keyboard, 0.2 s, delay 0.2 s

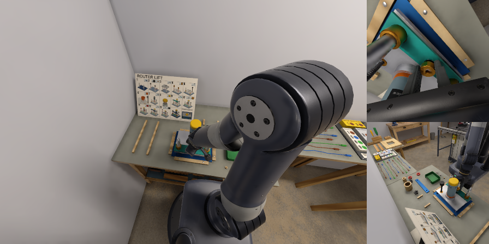R 54 632 309, -4 96 28, -59 20 -78, 28. Base. Head 9 52. Camera 707, 0 79 62, 100 0 0

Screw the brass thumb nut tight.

> z15
